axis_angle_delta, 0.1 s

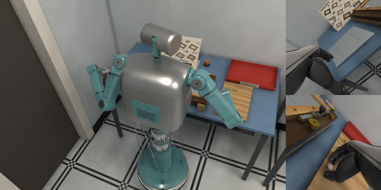R 372 -354 36, 0 0 -100, 100 1 0, 29, tips 15 25 125, 24 69 125, 6 69 126. L 151 490 195, 0 0 -100, -100 0 0, 96, tips 15 12 123, 21 -106 124, 4 -106 125. Base. Camera -904 -436 1401, 60 36 -72, 42 -90 -9

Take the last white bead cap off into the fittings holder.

right position: 0.0 0.0 0.6; gripper: 3.0; thumb: 0.0 -0.1 0.0; index: 0.0 0.0 0.0; middle: 0.0 0.0 0.0
base: 0.0 0.0 0.0
